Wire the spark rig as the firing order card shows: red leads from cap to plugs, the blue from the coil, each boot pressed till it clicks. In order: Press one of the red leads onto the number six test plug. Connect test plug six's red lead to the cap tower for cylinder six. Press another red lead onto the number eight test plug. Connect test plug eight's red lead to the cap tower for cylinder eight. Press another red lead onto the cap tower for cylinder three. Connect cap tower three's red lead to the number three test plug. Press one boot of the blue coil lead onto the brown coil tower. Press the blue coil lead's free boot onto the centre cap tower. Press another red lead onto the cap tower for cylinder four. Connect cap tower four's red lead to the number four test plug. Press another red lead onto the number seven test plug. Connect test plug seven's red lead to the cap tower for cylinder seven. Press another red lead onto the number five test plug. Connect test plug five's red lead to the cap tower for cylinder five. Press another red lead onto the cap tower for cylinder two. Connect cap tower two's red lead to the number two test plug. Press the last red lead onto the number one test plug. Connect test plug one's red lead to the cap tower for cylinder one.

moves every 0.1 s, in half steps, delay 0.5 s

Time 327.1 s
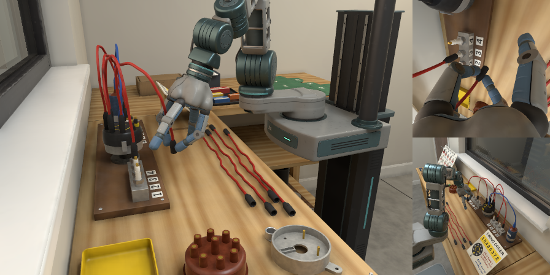C521 R479575446462590478586526456011t500484657i601500654m500515657r399500655e531486514

R440510482t500508496i499500500m500487493
R438520468t500505498i499500500m500490495
R440524462t500506498m500489495
R443522463t500508497m500487493
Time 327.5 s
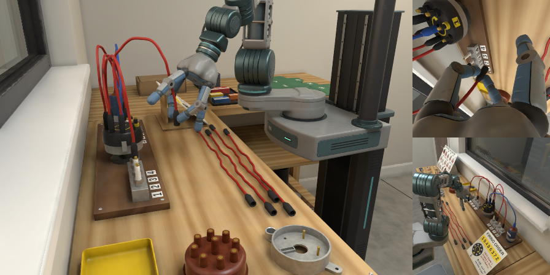C521 R479564462454580462573510432011t500485657i598500656m500515657r402500655e540483543

R445522464t500509496m500485492
R451518468t500511494m500482490
R461516474t500512494m500480489
R474510483t500513493m500478487
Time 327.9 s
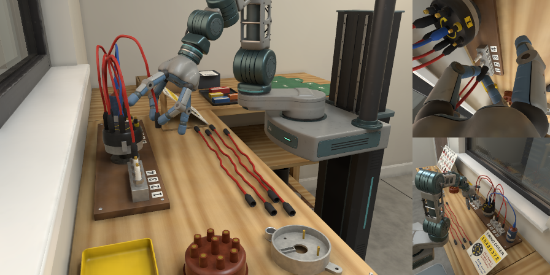C521 R467566459454580461571507430011t500485657i597500656m500515657r403500656e536483538

Rt500510495m500481490
Rt500506497m500487493
Rt500505498m500490495
R500500500
